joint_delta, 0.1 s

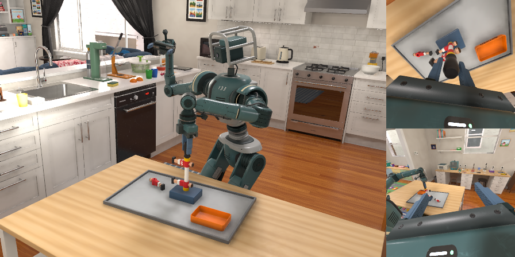R joints 38 66 44 113 -60 88 -12, 298 -359 557, 67 73 -7, 73 -65 21, 110. L joints 100 61 -88 90 -85 101 -156, 482 360 231, 0 0 -100, 10 100 0, 37. Torso joints 399. Base. Camera 1136 1557 792, -47 -82 -32, -87 48 4

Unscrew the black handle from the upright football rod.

L500500500500500500500485 B500500500
